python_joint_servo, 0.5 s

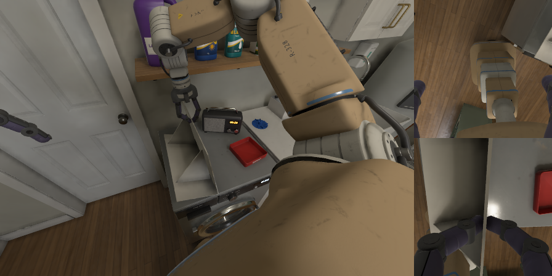R joints 131 20 -141 82 -70 40 -106, 442 -334 310, -5 -11 -99, -41 -90 12, 0, tips 0 -5 145, 0 8 146. L joints 156 -10 -146 73 -32 80 -87, 398 95 486, 0 0 -100, 0 -100 0, 126, tips 0 75 146, 0 -74 147. Torso joints 625. Base. Head -45 44. Camera 75 -60 648, 51 -51 -70, -71 -71 0
right.servo_j([2.278, 0.356, -2.461, 1.436, -1.216, 0.690, -1.846])
right.gripper.move(0.000)
right.move_thumb(0.000, -0.005, 0.145)
right.move_index(0.000, 0.008, 0.146)
left.servo_j([2.724, -0.176, -2.556, 1.278, -0.554, 1.390, -1.515])
left.gripper.move(0.126)
left.move_thumb(0.000, 0.075, 0.146)
left.move_index(0.000, -0.074, 0.147)
torso.move(0.625)
base.move(0.000, 0.000, 0.000)
head.move(-0.784, 0.769)

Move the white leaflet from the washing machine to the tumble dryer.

right.servo_j([2.245, 0.373, -2.452, 1.457, -1.192, 0.649, -1.821])
right.move_thumb(0.000, 0.018, 0.132)
right.move_index(0.000, -0.029, 0.119)
left.servo_j([2.724, -0.176, -2.555, 1.280, -0.554, 1.389, -1.515])
